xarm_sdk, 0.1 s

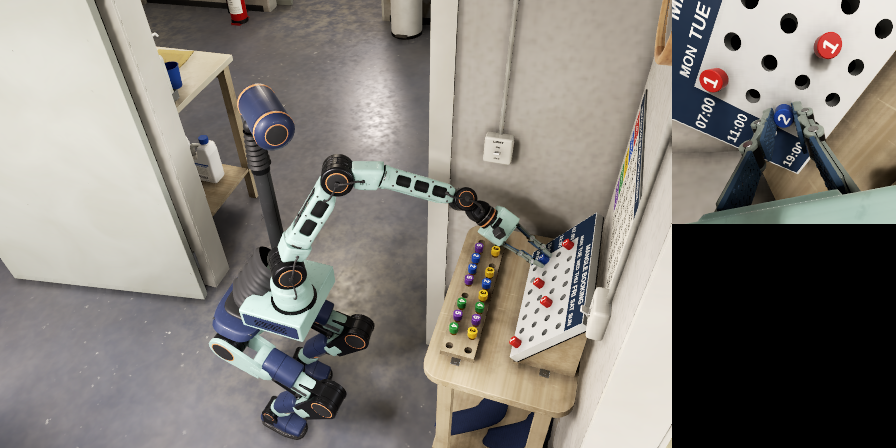R 736 214 879, 82 1 -57, -40 -70 -58, 24. Base. Camera 748 -1003 2115, -34 65 -68, 92 38 -10
arm.set_servo_cartesian([736.5, 214.3, 878.7, -134.6, -35.0, -60.1])
arm.set_gripper_position(147)
base.move(0.0, 0.0, 0.0)

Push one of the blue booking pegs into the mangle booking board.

arm.set_servo_cartesian([737.3, 213.1, 877.8, -134.6, -35.3, -60.2])
arm.set_gripper_position(2)
base.move(-0.2, 0.0, 0.0)
